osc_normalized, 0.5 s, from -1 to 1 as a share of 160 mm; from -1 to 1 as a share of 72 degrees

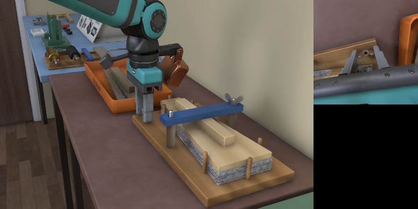R 581 328 35, 0 0 -100, -10 99 0, 39. Camera 389 -408 389, 27 88 -40, 96 -29 0

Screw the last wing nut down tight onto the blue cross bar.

[0.002, -0.017, 0.408, 0.002, 0.003, 0.146, 0.48]
